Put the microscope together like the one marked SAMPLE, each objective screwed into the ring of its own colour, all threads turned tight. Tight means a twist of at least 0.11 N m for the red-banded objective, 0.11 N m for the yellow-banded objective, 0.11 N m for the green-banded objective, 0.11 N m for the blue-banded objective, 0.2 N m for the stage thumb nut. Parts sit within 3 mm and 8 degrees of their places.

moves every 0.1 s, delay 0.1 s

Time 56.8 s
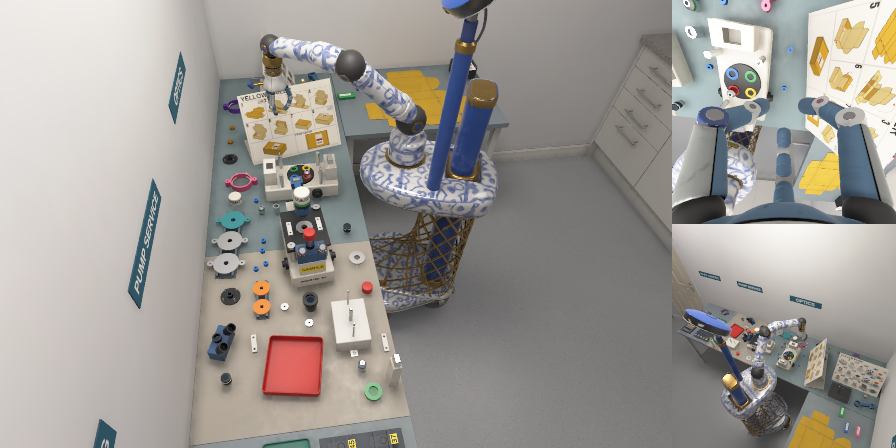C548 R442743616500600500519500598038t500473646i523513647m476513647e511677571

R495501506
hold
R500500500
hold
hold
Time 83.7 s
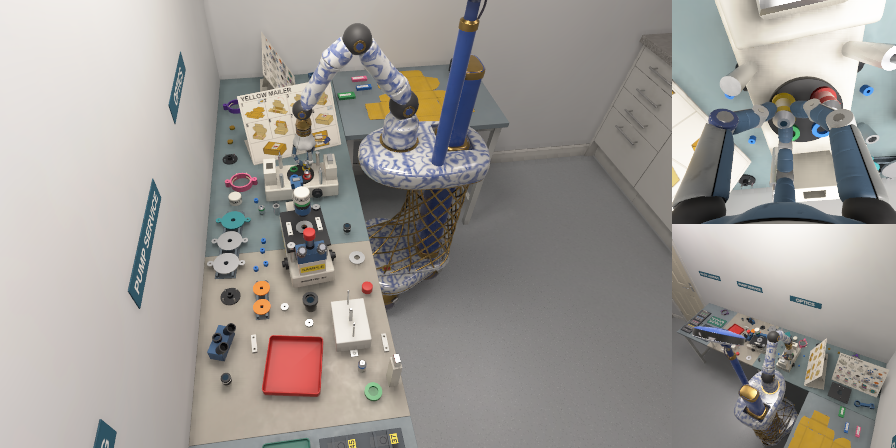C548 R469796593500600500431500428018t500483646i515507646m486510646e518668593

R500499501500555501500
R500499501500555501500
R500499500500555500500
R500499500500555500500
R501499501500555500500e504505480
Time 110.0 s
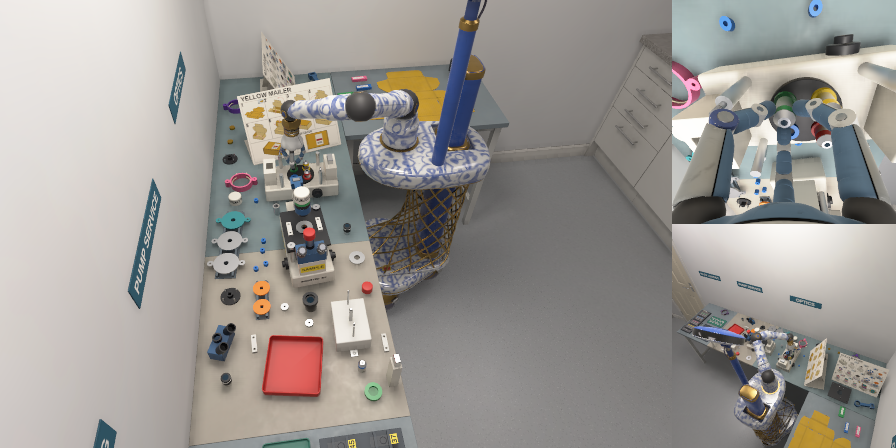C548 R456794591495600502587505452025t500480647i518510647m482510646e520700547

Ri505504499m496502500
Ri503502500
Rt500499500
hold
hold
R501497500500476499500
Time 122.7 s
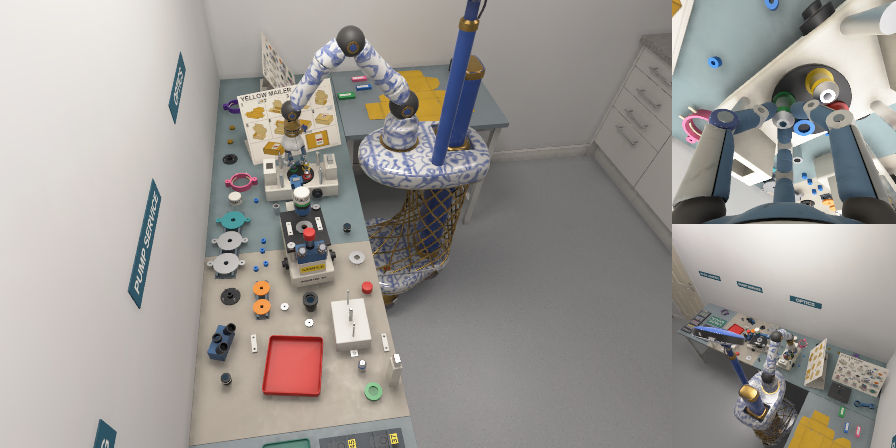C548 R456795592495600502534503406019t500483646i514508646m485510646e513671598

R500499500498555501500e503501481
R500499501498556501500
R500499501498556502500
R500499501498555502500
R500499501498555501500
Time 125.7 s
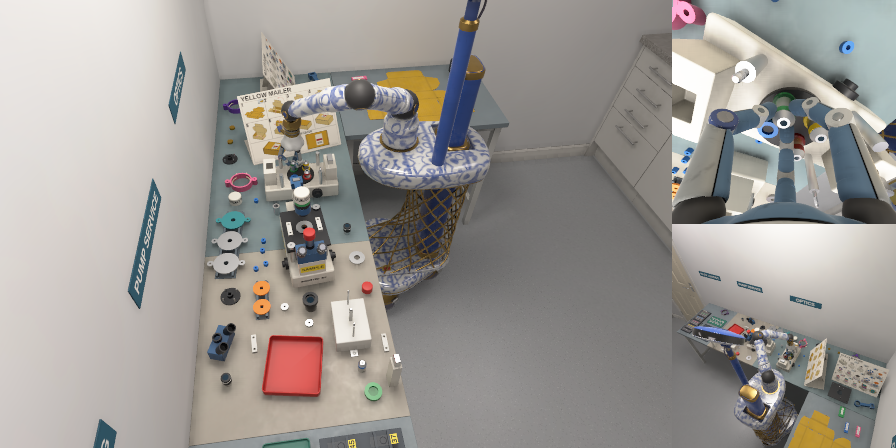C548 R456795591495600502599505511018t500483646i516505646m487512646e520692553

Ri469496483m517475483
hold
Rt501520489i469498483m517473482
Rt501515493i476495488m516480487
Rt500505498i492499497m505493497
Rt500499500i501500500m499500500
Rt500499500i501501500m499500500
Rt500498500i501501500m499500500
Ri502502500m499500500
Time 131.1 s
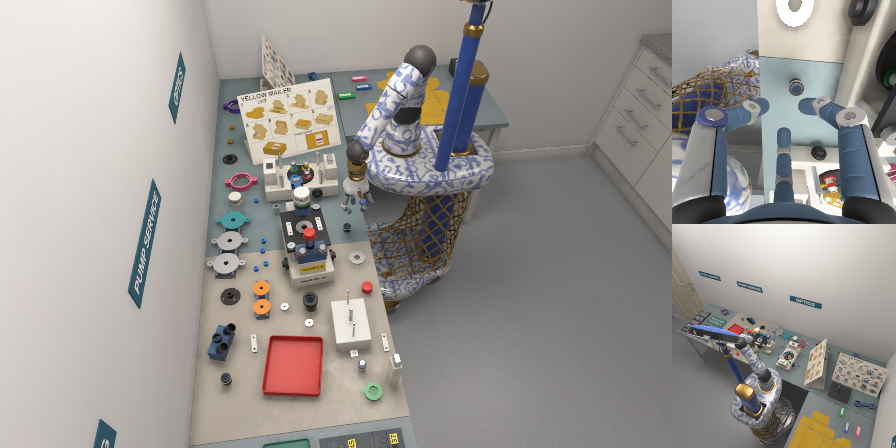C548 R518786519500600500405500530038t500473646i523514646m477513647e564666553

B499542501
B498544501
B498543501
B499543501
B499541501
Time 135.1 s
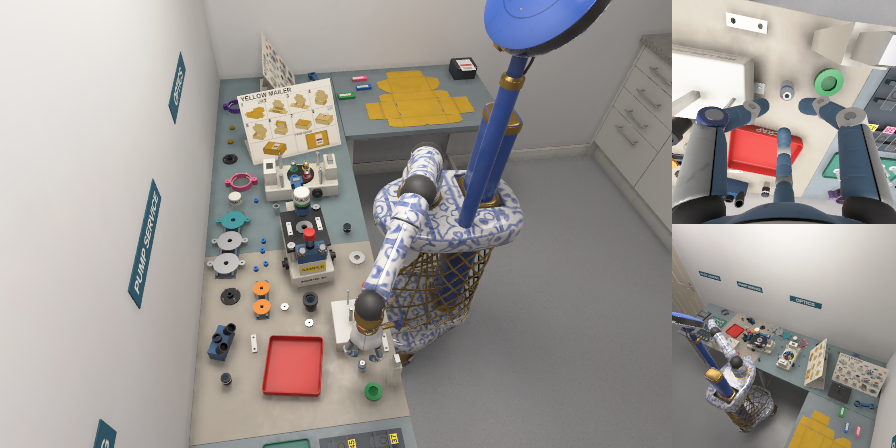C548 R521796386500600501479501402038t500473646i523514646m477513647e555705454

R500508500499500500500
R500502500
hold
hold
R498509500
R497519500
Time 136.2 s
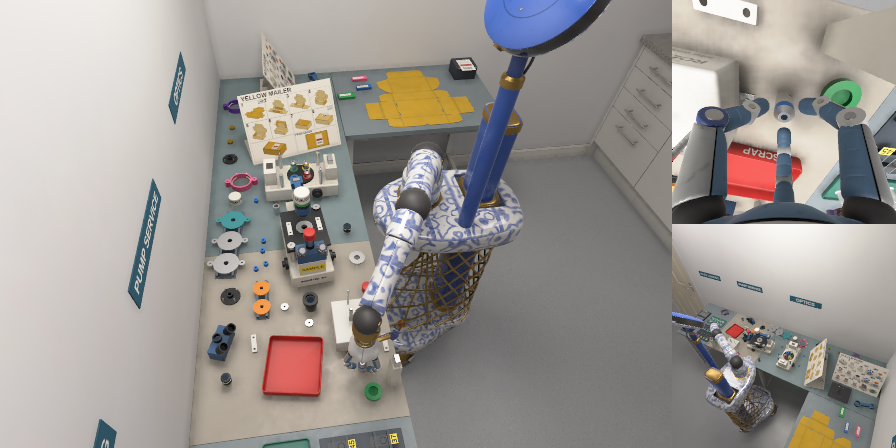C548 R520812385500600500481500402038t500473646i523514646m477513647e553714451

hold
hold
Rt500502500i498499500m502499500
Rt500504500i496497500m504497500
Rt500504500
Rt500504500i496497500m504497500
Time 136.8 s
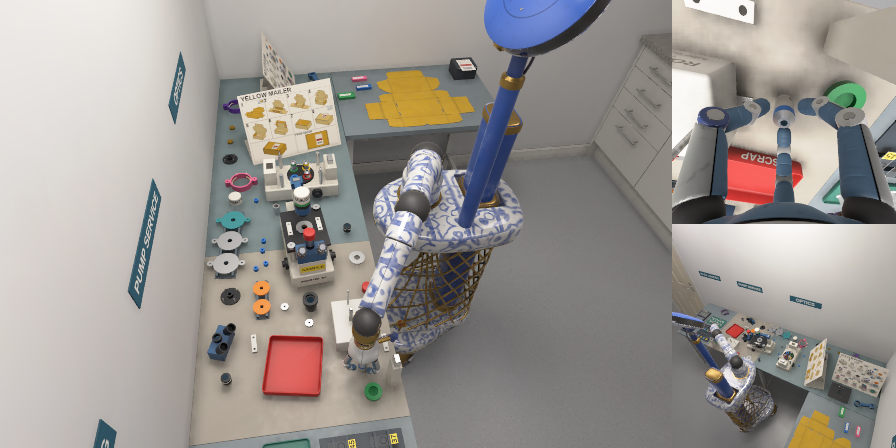C548 R520814385500600499481499402033t500475646i521512646m479512647e552715451

Rt500504500i496498500m505498500
Rt500504500i496498500m505498500
Rt500504500i496498500m505498500
Rt500504500i496498500m501500500
Rt500503499i495497498m505497498
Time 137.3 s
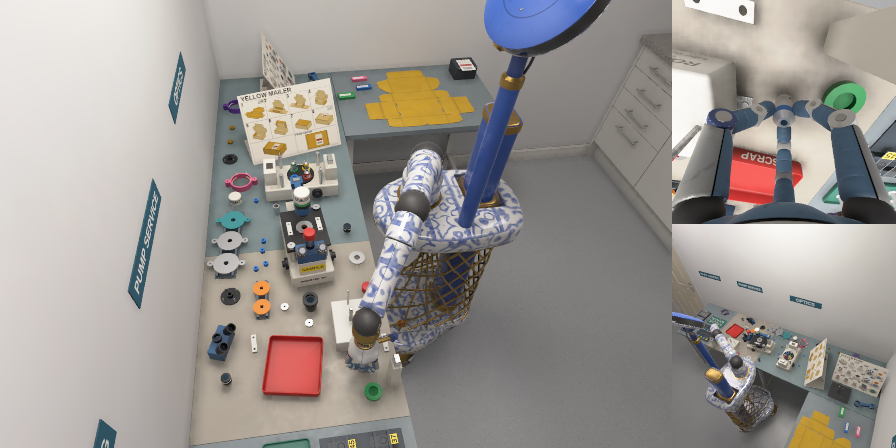C548 R520813385500600499481499402022t500481647i517510647m484509647e552715451

Rt500510495i485492492m515491491
Rt500517491i477487485m524486484
Rt500514493i482489489m520489488
Ri482489489
Ri481489489
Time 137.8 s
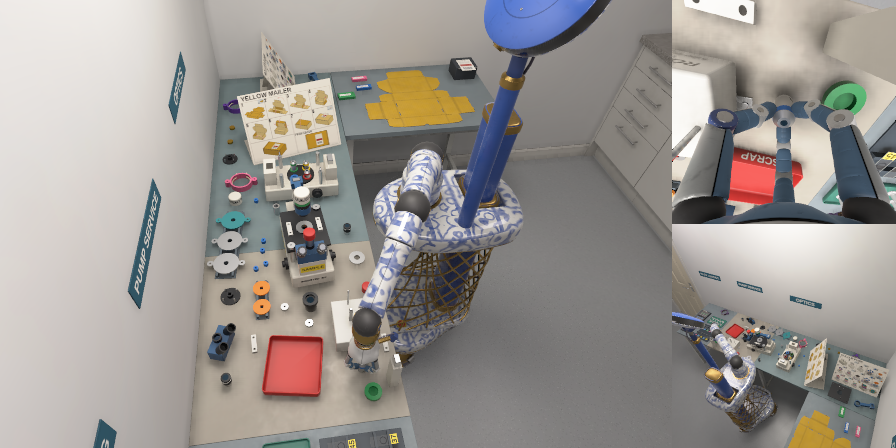C548 R520814385500600499481499402019t500482646i515509646m485508646e552715451

Rt500514493i481489488
Rt500515493i480489488m520489488
Rt500515492m521489487
R500497501t500516492i479488487
R500488501m522488487
R500476501i478487486m522488486
R500460502500497500500t500517491m523488485e505476507
R499448505500493500500t500518490i476486484m524487484e506469510
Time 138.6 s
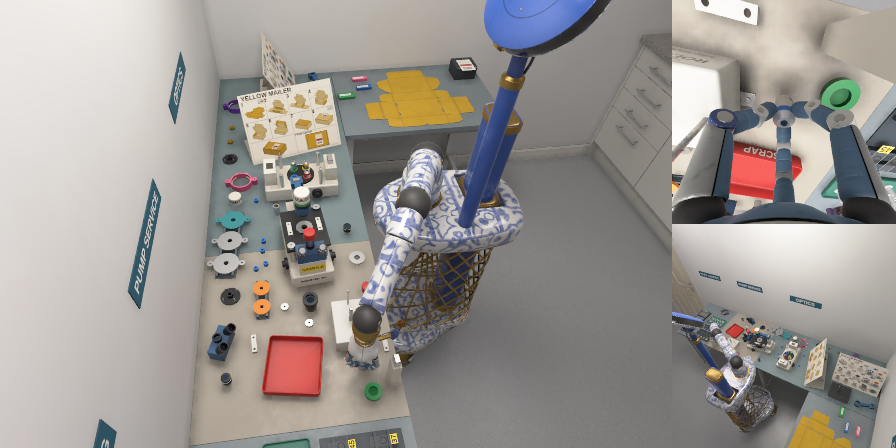C548 R520807385500600499482499402019t500482646i515509646m485508646e554708453

R498440512500487500500t500519490i475486483m525486483
R498440519501482499500
R496443528501478499500
R495450538501476500500
R494459549500474500500
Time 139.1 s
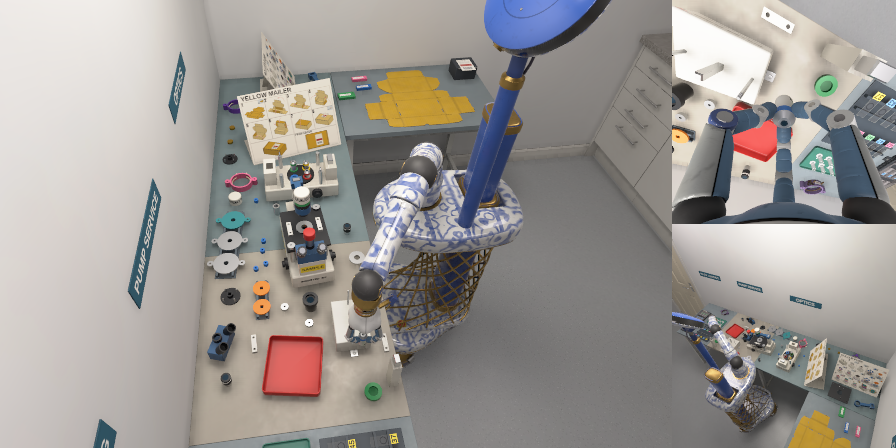C548 R519776395500600499512499401019t500483646i515509646m485508646e555684466

R493470556501473500500
R492482561501472500500
R492491563501473499500e502469541
R492498564501475499500
R492502565501476500500
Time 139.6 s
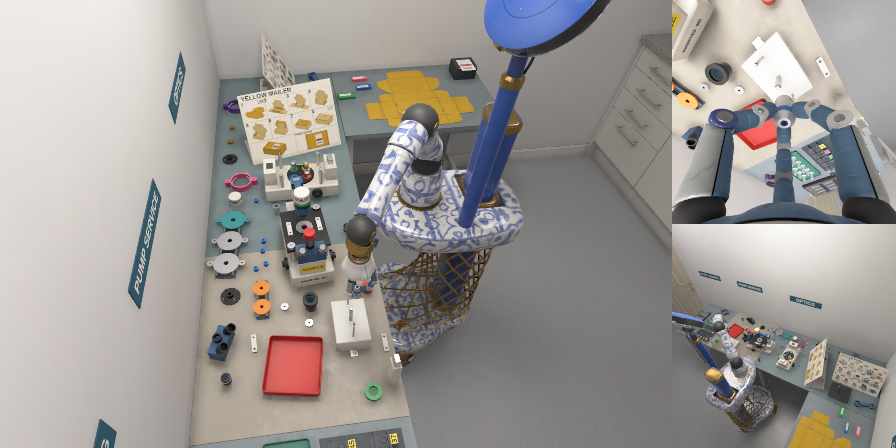C548 R515765426500600498558499419018t500483646i515509646m485508646e556665490

R492505565501478500500
R492507563501483500500
R493510553502489500500
R495511541502495500500
R497511525501498500500i475485483m526487483
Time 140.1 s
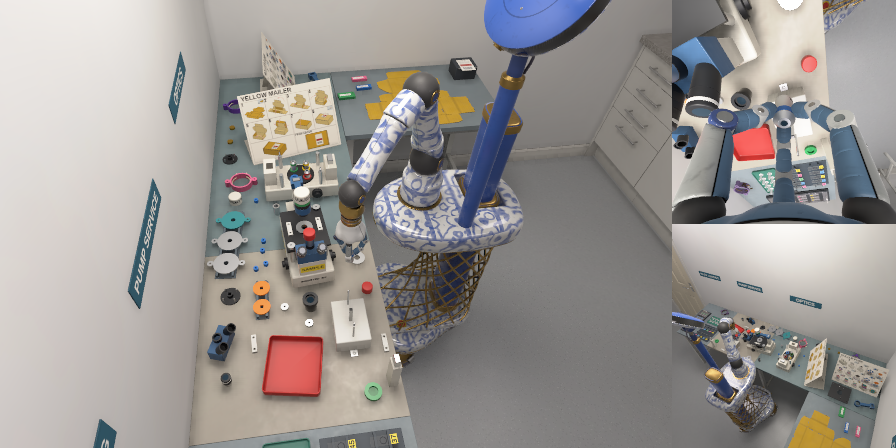C548 R511768456500600499580500440018t500483646i515509646m485508646e557658504

R499509513
R499505505
hold
hold
hold
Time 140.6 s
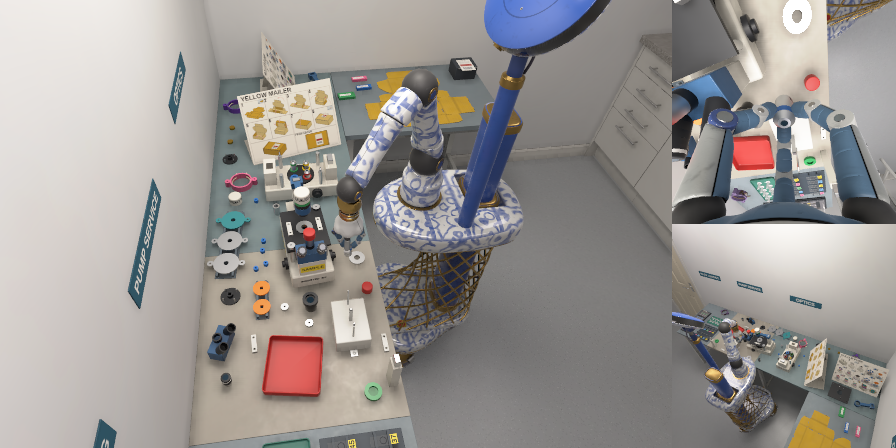C548 R510772463500600500581500441018t500483646i515509646m486508646e556658506

B500498500
B500491500
B500480500
B500470500
B500461500
B500454500
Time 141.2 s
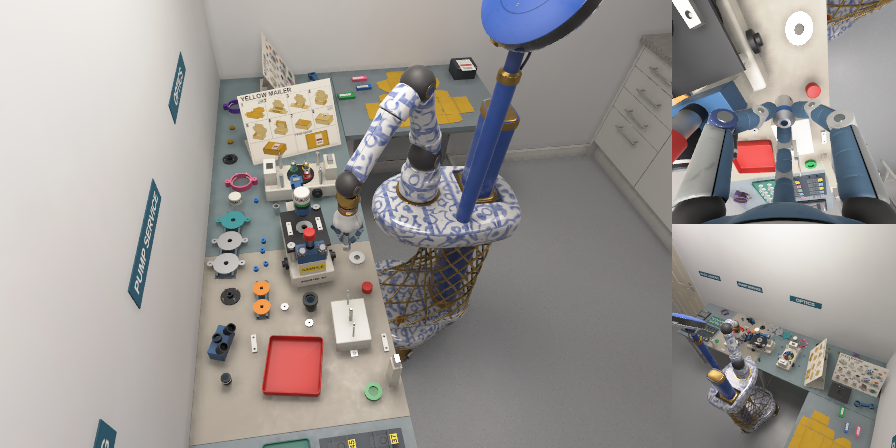C548 R509772471500600500581500441018t500483646i515509646m486508646e555658514

B500448500
B500444500
B500444500
B500442500
B500445499
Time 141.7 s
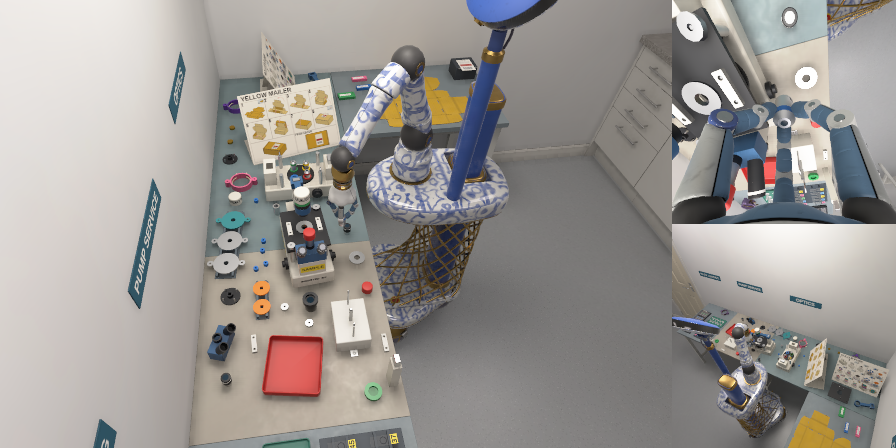C548 R505772502500600500581500441018t500483646i515509646m486508646e550658548

B500449499
B500455500
B500462500
B500471500
B500480500
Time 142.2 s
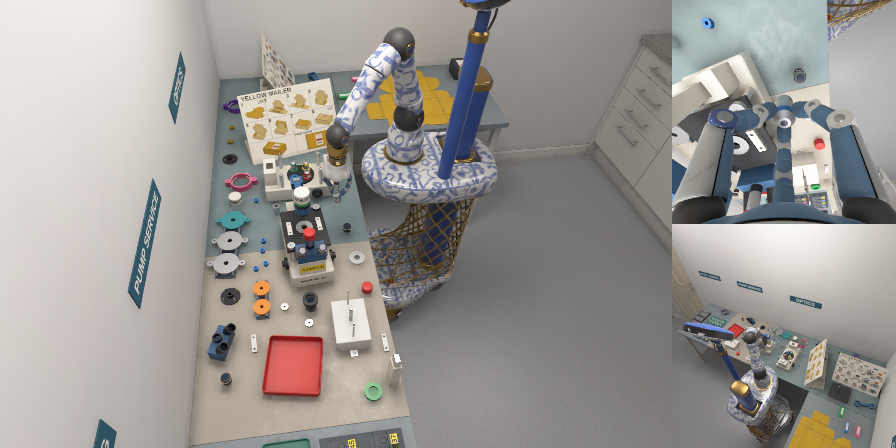C548 R501772527500600500581500441018t500483646i515509646m486508646e547658571

B500490500
hold
hold
hold
hold
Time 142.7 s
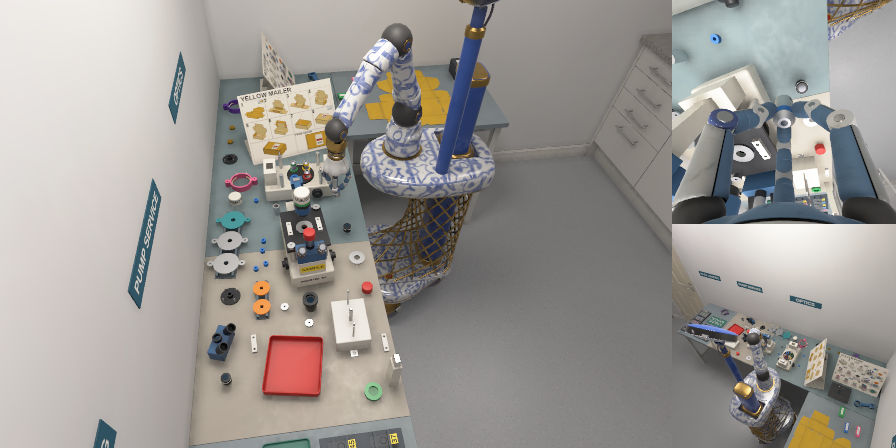C548 R501772530500600500581500441018t500483646i515509646m486508646e547658573

hold
hold
R493501509i474486482m525488484
R484503519500499500500
R474505529500495500500
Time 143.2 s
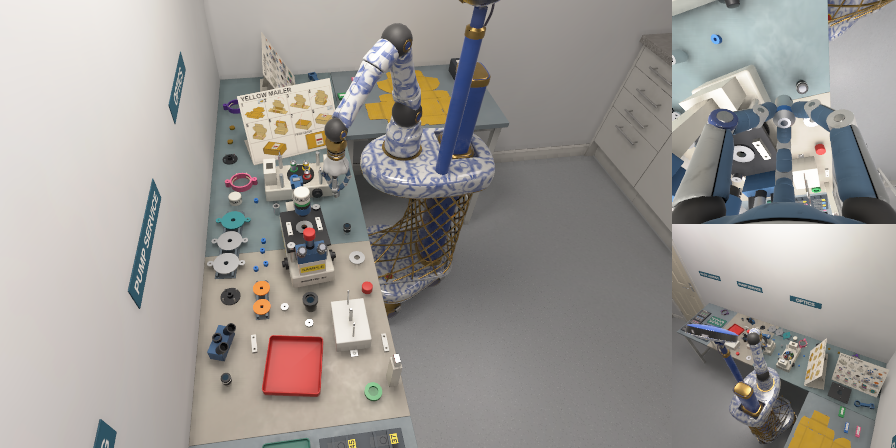C548 R499773533500600500581500441018t500483646i515509646m486508646e546658574

R467507536500492500500
R464508540500489500500
R462508543501487500500
R462509543501486500500
R462509543500486500500
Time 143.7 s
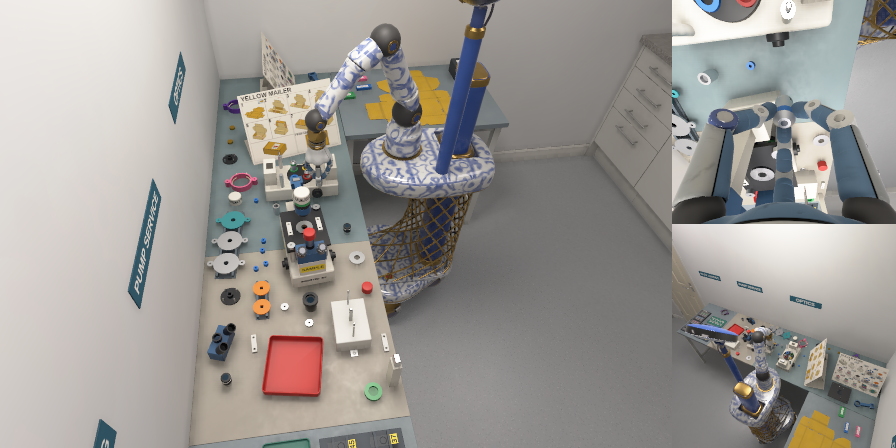C548 R482776551500600500589500455018t500483646i515509646m486509646e537660577

R462511543500486501500
R464513542500487501500
R469515536501491501500e474514507
R474516529501495501500
R484514517
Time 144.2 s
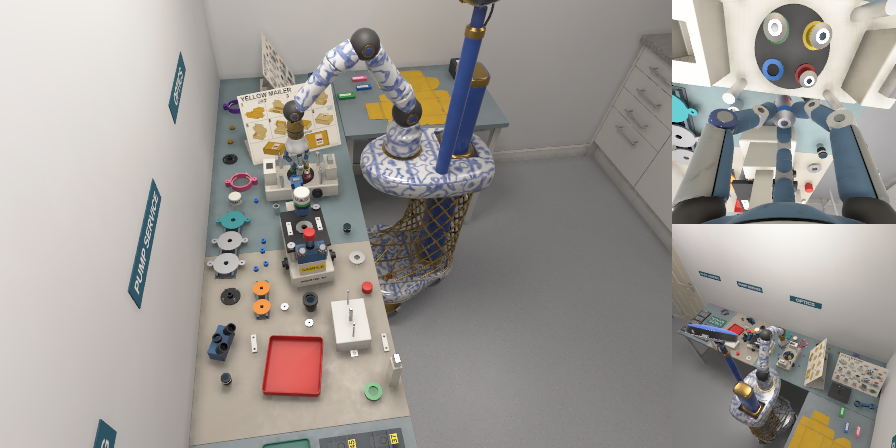C548 R461784575500600501597500477018t500483646i515509646m486509646e520668583

R493511509500499500500
R498506503
hold
hold
hold
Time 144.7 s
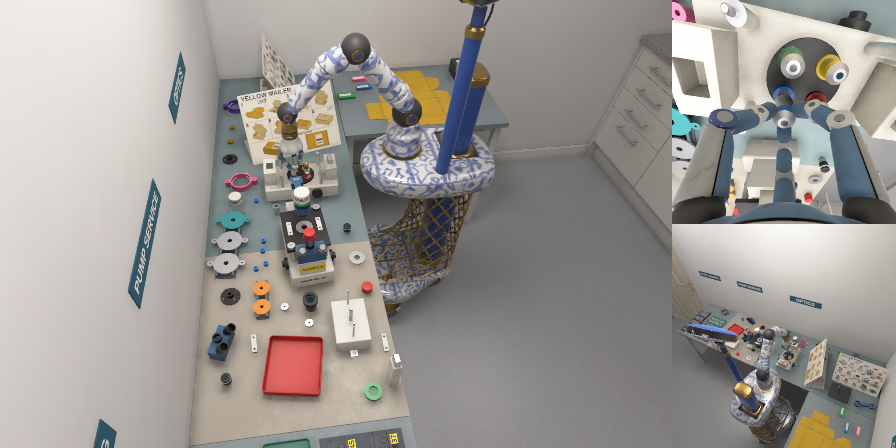C548 R458789579500600501598500479018t500483646i515509646m486509646e516670584

hold
R500505500500500501500e497502505
R500511500e493504508
R500512500e493505505
R500508500500504500500
R500503500500524501500
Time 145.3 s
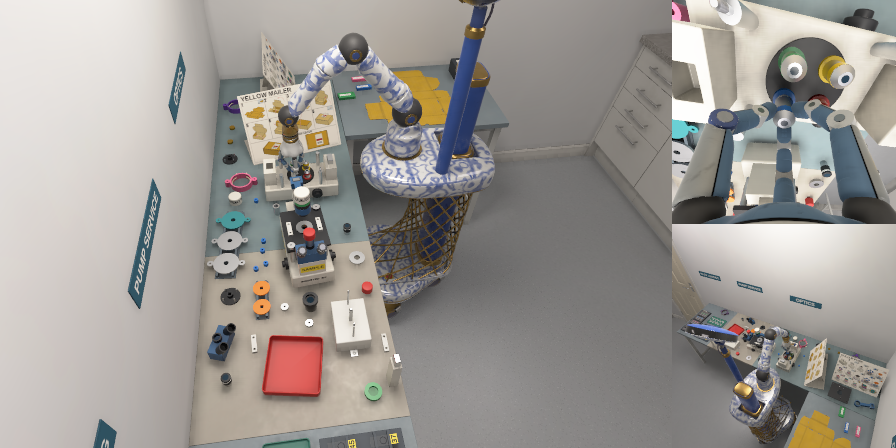C548 R458793579500600501598501478018t500483646i515509646m486509646e514672586

R500499500499546501500
R500498500499556501500
R500498500500558500500
R500498500500558500500e503502480
R500498500500558500500
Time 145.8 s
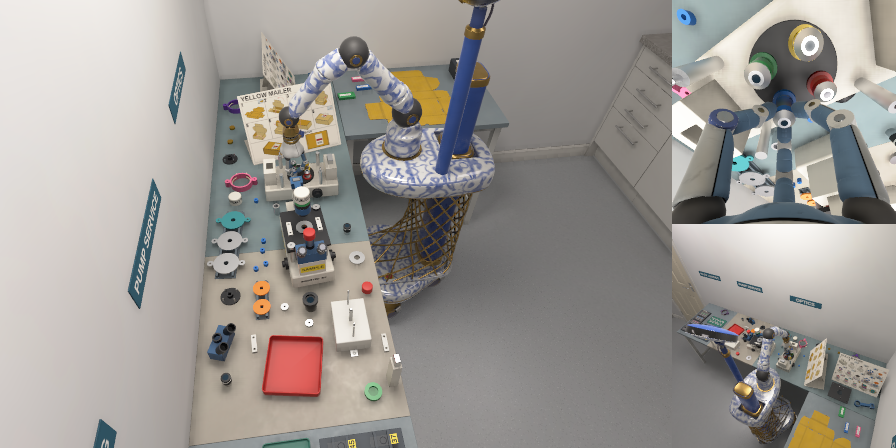C548 R458793579499600500544501410018t500483646i515509646m486509646e515672578

R501498500500558501500
R501499500500558501500
R500499500500557500500e503505481
R500498500500557500500
R500498499500559500500
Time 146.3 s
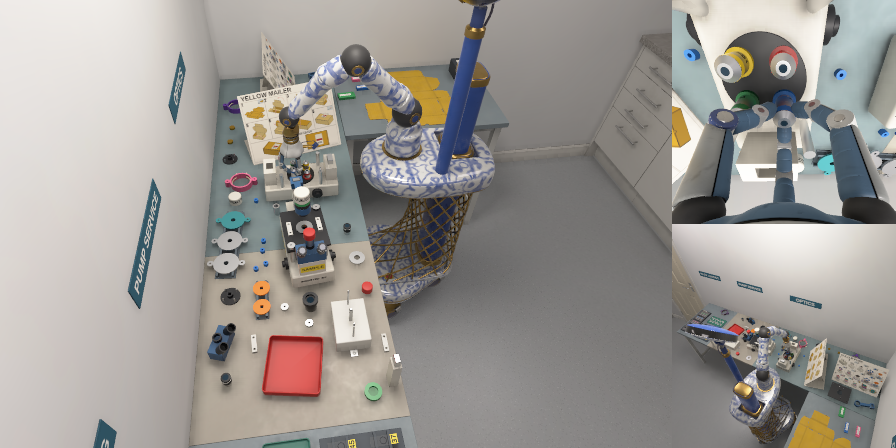C548 R458793579499600500441500419018t500483646i515509646m486509646e517675568

R500499500500558500500e503507480
R500498500500558501500
R500498499500559501500
R500499499499559501500e503510480
R500499499499558500500
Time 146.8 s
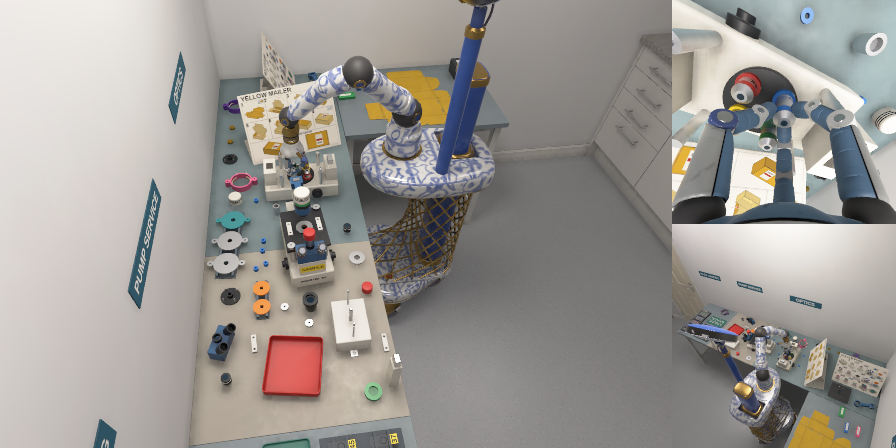C548 R458793579499600500401499516019t500483646i515509646m486509646e518679558

R500499499500557500500
R500499500500558500500
R500498500500557501500e503513480
R500498500500558501500
R500499500500558500500
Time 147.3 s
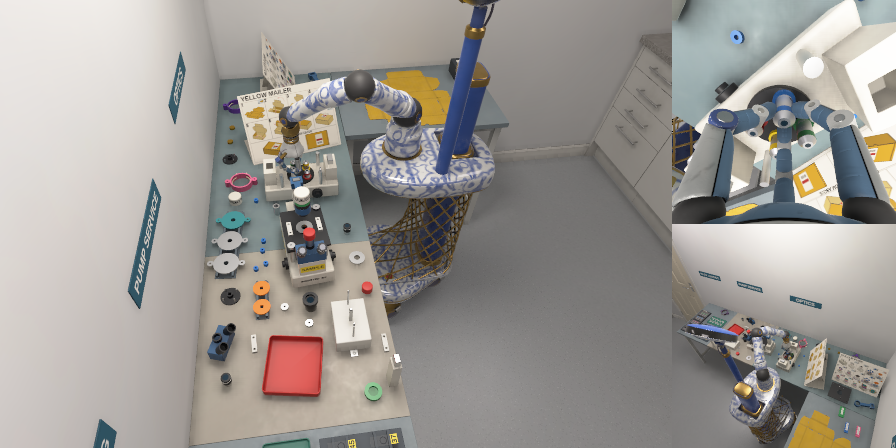C548 R458793579499600500467499594019t500483646i515509646m485509646e520686548

R499499500500559500500
R499498500500558500500e502517483
R500498500500558501500
R500499500500558501500
R500499500500557500500e501516488
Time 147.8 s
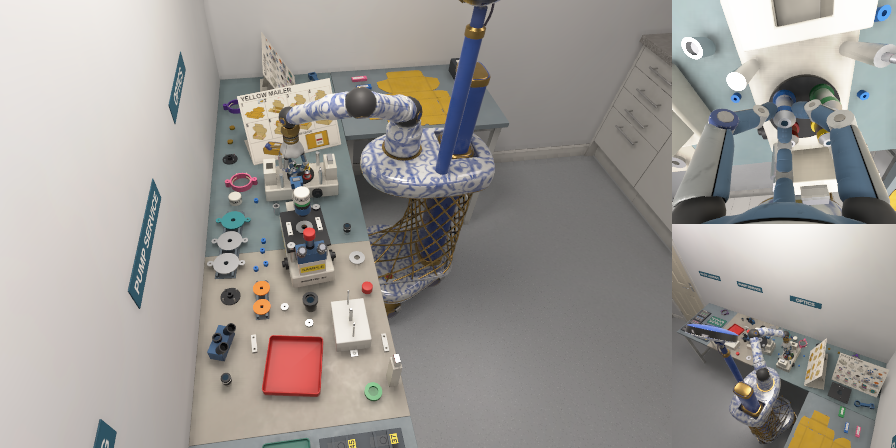C548 R458793578499600500569501572019t500483645i515509646m486509646e520694539

R500498500500558500500
R500499501500559500500e501519487
R500499501500559501500e501522486
R500499500500554500500t500514493i479489487m519489489
R500499500500534500500t500505498i492496497m507496497
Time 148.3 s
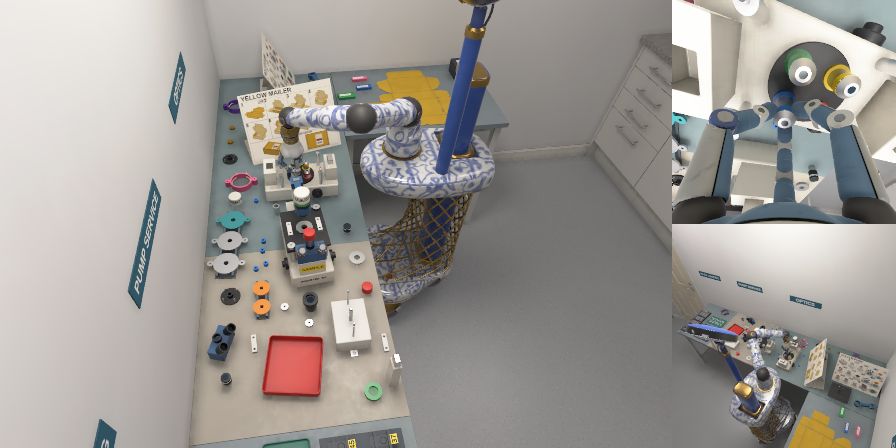C548 R458793578499600500596501473019t500483646i516509646m486509646e521704533

Rt500499500i500501500m499500500
Rt500499500i501500500m499501500
R501499501500500500500t500498500i501501500m499501500
Rt500498499i501501499m498501499
R500500500t500494499i504503499m494503499
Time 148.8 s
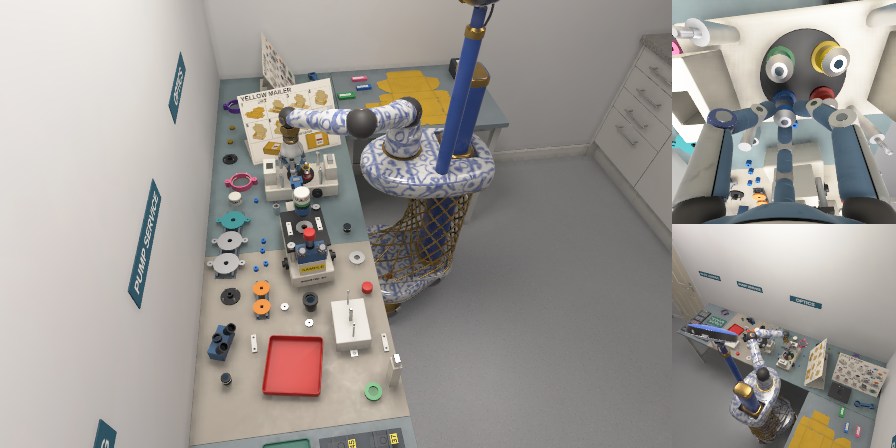C548 R458793578499600500589501454024t500481646i518510647m484511647e521705533

R500500500t500493500i505503500m493503500
Rt500495501
hold
hold
hold
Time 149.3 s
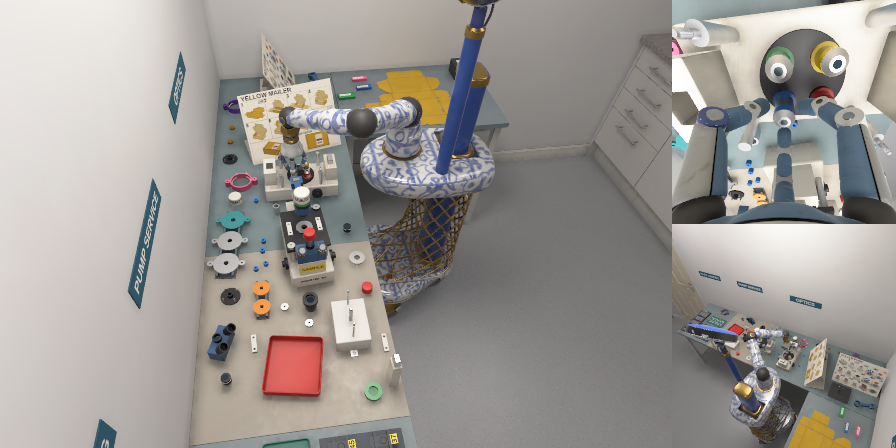C548 R458793578499600500589501454037t500473646i522513647m477514647e521705533

R500497500500477500500e500496502
R500495501500454499500
R500493501500446499500e500484509
R500493500499445500500e501483509
R500496500499444500500i501500500e501483510
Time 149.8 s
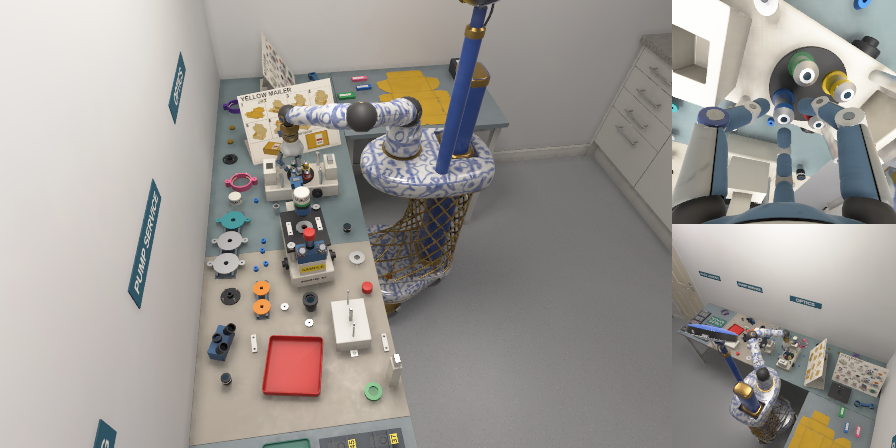C548 R458790579499600500596501526037t500473646i523513647m477514647e521699536

R500498500500444500500e500484511
R500499500500444500500
R500499500500444500500
R500500501500444500500e500485513
R500500501500445500500
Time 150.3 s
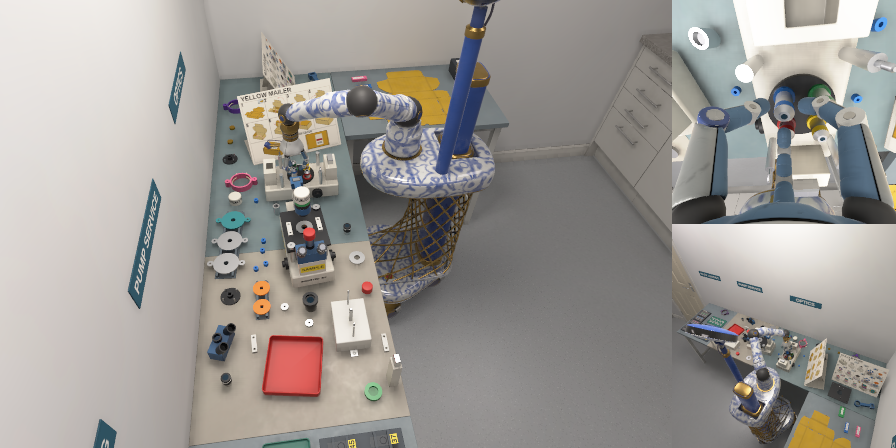C548 R458790579499600500535500594038t500473646i523513647m477514647e521691542

R500500500500446500500
R500499500500445500500e499486515
R500499500500445500500
R500500500500445500500
R500500500500444500500e498488517
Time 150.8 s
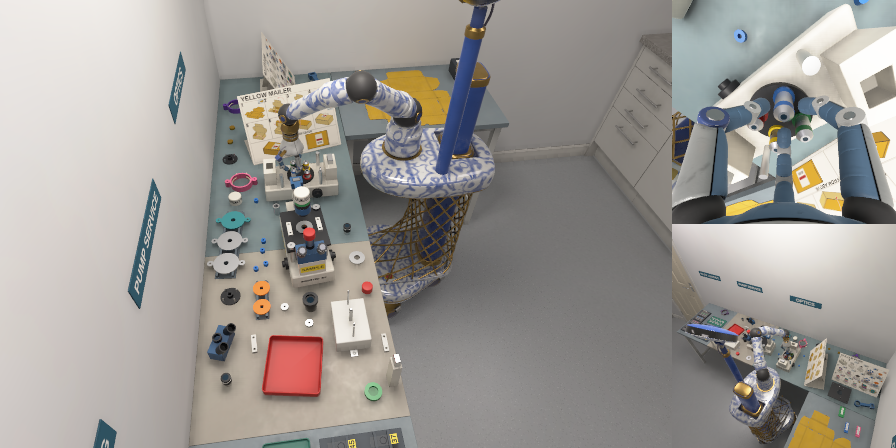C548 R458790579499600500430499571038t500473646i523513647m477514647e520682552

R500499500500445500500
R501499500500445500500
R501500501500445499500e498491517
R500500500500445499500
R500500500500445500500
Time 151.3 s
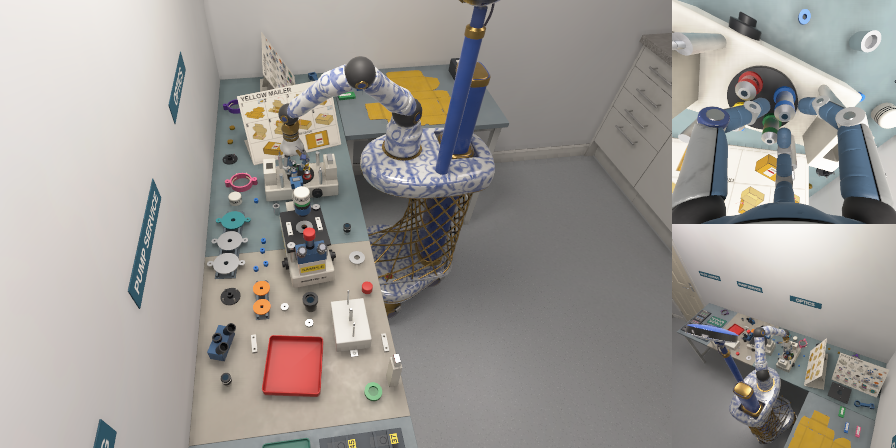C548 R458790579500600500403500475038t500473646i523513647m477514647e519677561

R500499500500445500500
R500499500500445500500e498494515
R500500500500445500500
R500500500500445499500
R500499501500444500500
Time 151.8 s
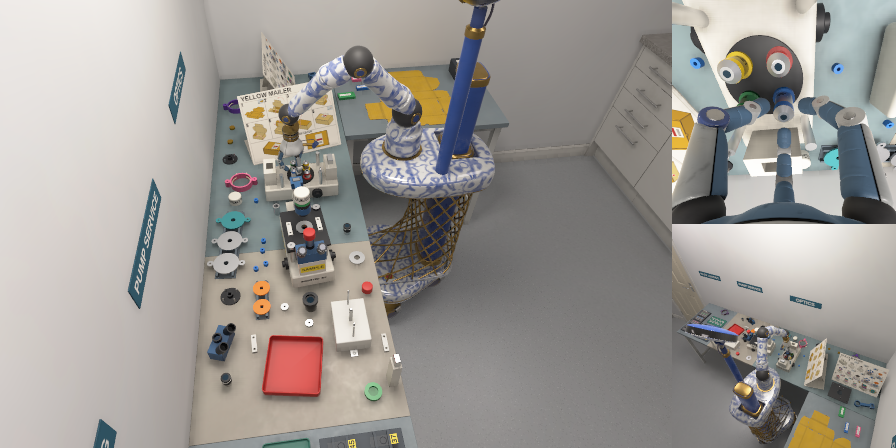C548 R458790579499600500462500407038t500473646i523513647m477514647e518673569

R500500500500445500500e498496516
R500500500500446500500
R500500500500445500500
R500502501500445500500e496499514
R500505500500445499500t500502500i497499500m502498500
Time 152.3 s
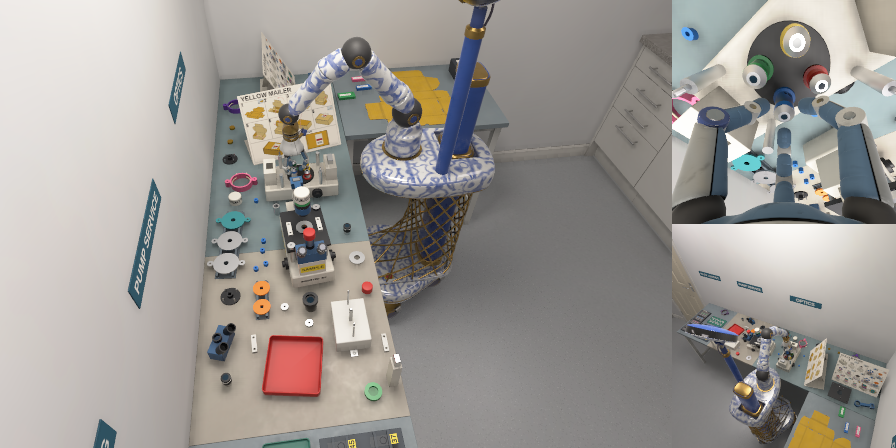C548 R458790579499600500561501421038t500473646i523513647m477514647e517671578

R500507499500445499500t500504500i496498500m504497500
R500507500500449500500t500504500i496498500e493501523
R500504501499468501500t500504500i496498500m504498500e496500520
R500500501499489500500t500504500i496498500m505498500e499500509
Rt500504500i496498500m504498500
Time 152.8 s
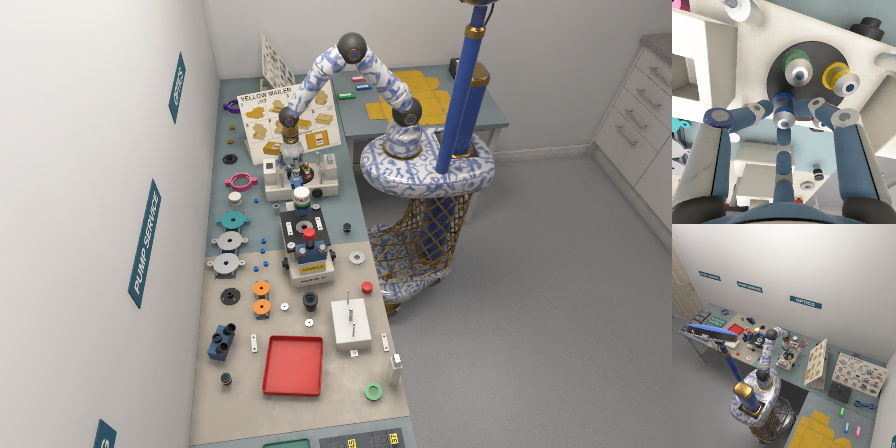C548 R458793579499600500599501489026t500479646i518511647m482511647e514672588

Rt500504500i496497500m505497500
Rt500504500i495497500m501499500
R500500500500503500500t500504498i494497497m506496497
R500501500500521500500t500511494i485491491m516490490e500500500
R501501500500542500500t500514492i481489487m520488487
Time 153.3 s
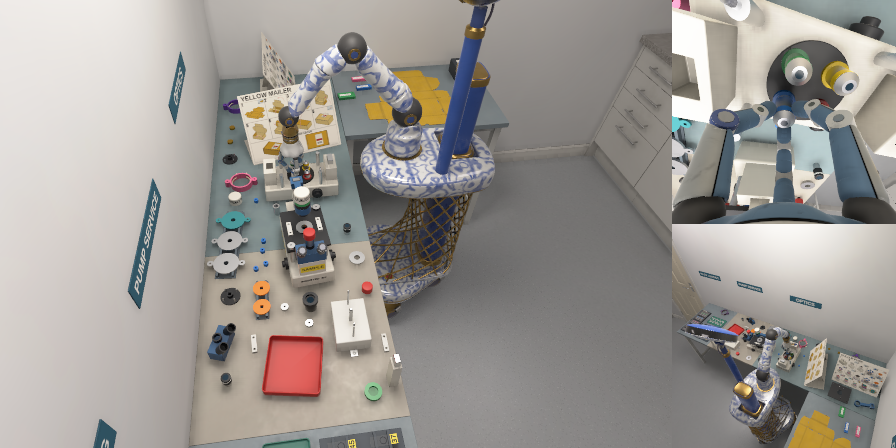C548 R458793579499600500597500476020t500482646i516509647m484509647e514672588

R500500500500553500500t500515493i480489488m520488488
R500499500500555500500t500517491i478489486m522487486
R500499500500556500500t500518490i476488484m524486484
R500499500501557500500t500519489i475487483m525485483
R500499500501556500500t500519490
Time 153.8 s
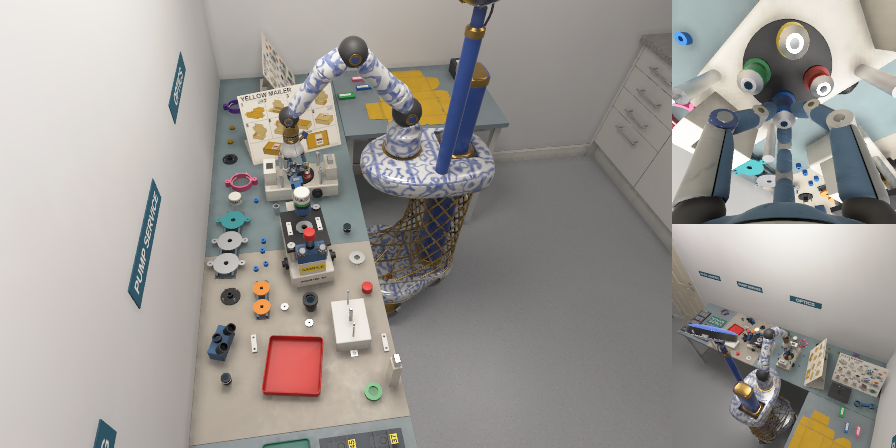C548 R458793579499600500530500404019t500483645i515508646m485509646e515672580

R500499500500555500500
R500499500500556500500e503503481
R500499500500556500500
R500499500500556500500i474488483m524484483
R500499500500556500500
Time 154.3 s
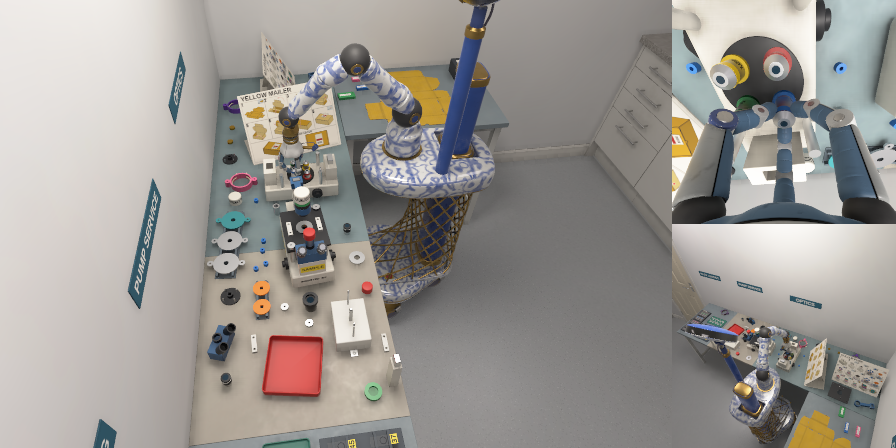C548 R458793579499600500432499426018t500483645i515508646m485509646e516674571

R500499500500556500500e503506480
R500499500500556500500
R500499500500556500500
R500499500500556500500
R500499500501555500500
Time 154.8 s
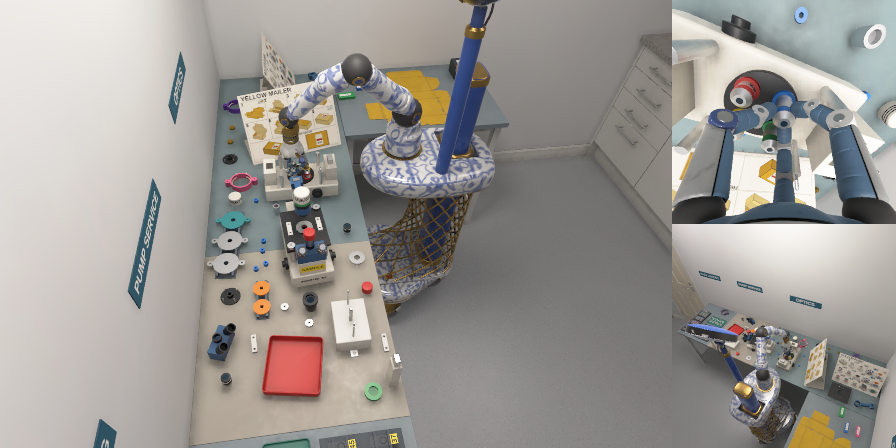C548 R458793579499600499402500522018t500483645i515508646m485509646e517678562

R500499500501556500500e503511479
R500499500500555500500
R500499501500555500500
R500499501500556500500i474489483m524484483e503512481
R500499500500556501500
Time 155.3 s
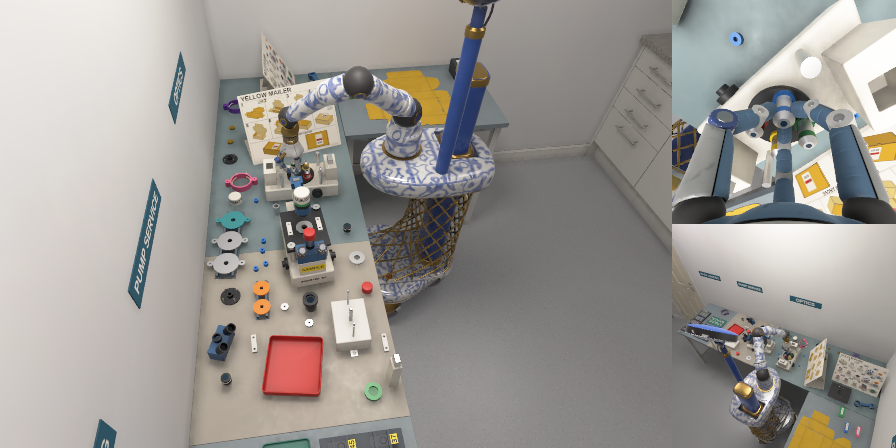C548 R458793579500600499470500595018t500483646i515508646m485509646e518684551

R501499500501556500500
R500499500500555500500
R500499500500555500500e502515483
R501499500500556500500
R500499500500557500500
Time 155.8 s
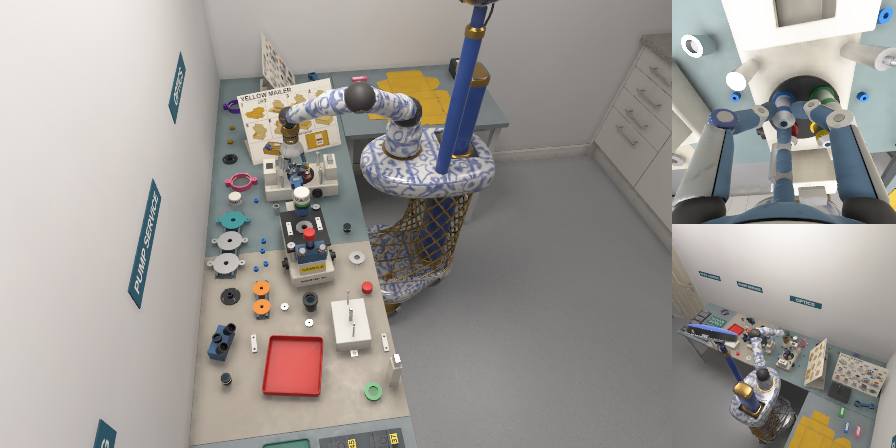C548 R458793579499600500568501574018t500483645i515508646m485509646e519691543

R500499500500556500500e502516486
R501499500501556500500
R501499500501556500500e502521484
R500499500500556500500
R500499500500553500500t500515492i479491487m520487487e500517490
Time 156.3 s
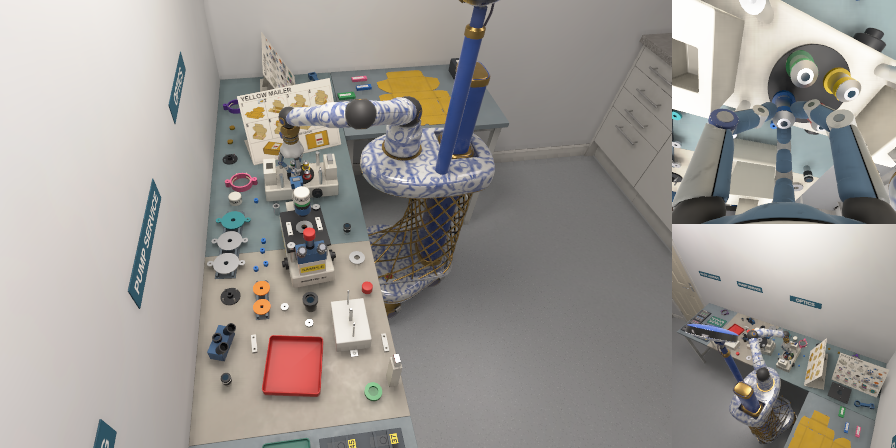C548 R458794579499600500599501488018t500483645i515508646m485509646e520699536

R500499500500534500500t500506497i491496496m508495496
R500499500500513500500t500499500i501500500m499500500
Rt500499500i501501500
R500499500500500500500t500499500i501501500m498501500
Rt500498500i501501500
Rt500495500i504503500m495502500
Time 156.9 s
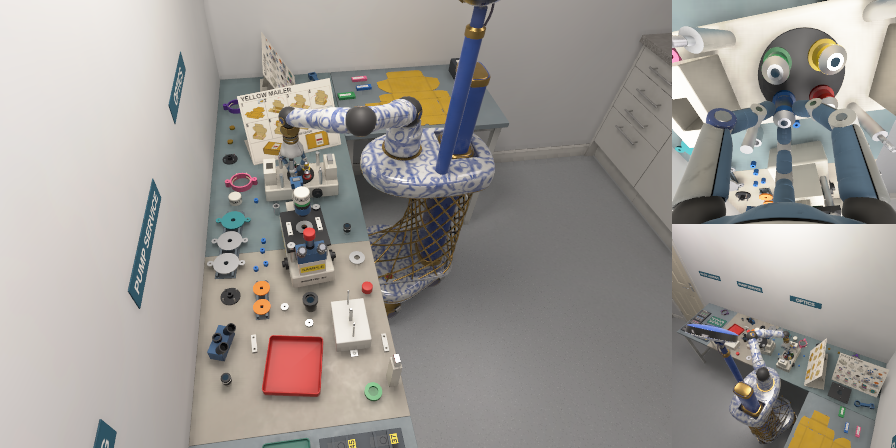C548 R458793578499600500586501449024t500480646i518509646m483510646e520703534

Rt500493500i506504500m494503500
Ri505503500
Ri503502500
hold
hold
R500497500500477500500
